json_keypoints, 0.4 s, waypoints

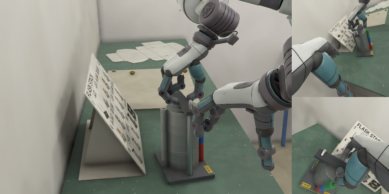R 608 148 206, -1 1 -100, 99 16 -1, 13, tips 25 34 134, 27 78 136, 8 56 79. L 551 501 262, 3 -23 -97, -66 73 -19, 119, tips 22 14 152, 30 -130 154, 6 -130 154. Base. Camera 734 1163 620, -3 -93 -36, -100 4 -4
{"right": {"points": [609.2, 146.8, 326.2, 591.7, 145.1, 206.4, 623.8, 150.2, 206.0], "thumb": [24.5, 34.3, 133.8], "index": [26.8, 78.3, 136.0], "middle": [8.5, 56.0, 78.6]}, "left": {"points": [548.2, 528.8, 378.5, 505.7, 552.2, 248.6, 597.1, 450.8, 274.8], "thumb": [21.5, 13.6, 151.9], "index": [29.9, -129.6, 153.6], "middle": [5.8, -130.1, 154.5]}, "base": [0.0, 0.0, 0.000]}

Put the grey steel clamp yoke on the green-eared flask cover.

{"right": {"points": [609.1, 145.6, 326.2, 590.1, 143.9, 206.4, 625.2, 149.4, 206.0], "thumb": [24.6, 32.2, 133.9], "index": [26.5, 81.1, 136.4], "middle": [8.5, 56.0, 78.5]}, "left": {"points": [548.0, 528.7, 378.6, 505.5, 552.1, 248.7, 596.9, 450.7, 274.9]}, "base": [-0.1, -0.1, 0.000]}
